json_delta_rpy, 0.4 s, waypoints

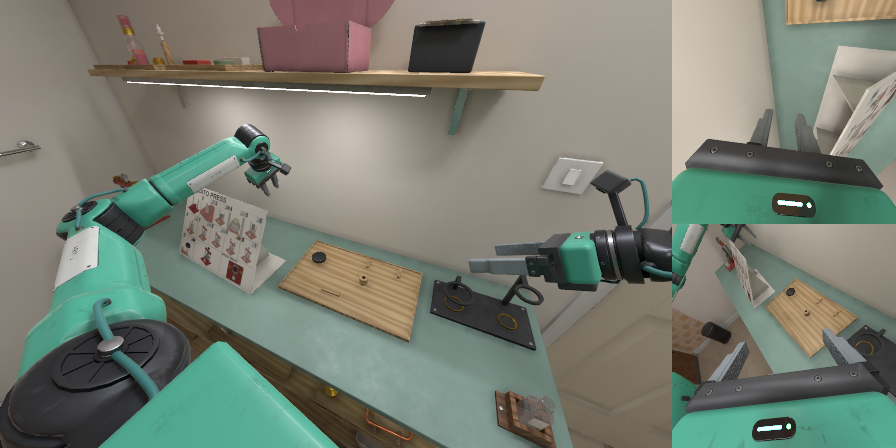R 510 -17 385, 13 81 -58, 91 -33 -25, 110. L 593 640 296, 36 26 -90, -93 8 -35, 34. Base. Camera 128 49 656, 67 46 -58, 56 -83 0

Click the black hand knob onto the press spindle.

{"right": {"position": {"x": 0.1, "y": 0.8, "z": -0.1}, "rotation": {"roll": -0.1, "pitch": 0.0, "yaw": 0.0}}, "left": {"position": {"x": 0.1, "y": 0.7, "z": -0.5}, "rotation": {"roll": -0.1, "pitch": 0.0, "yaw": 0.0}}, "base": {"forward": 18.4, "left": -69.7, "turn_left": -0.1}}
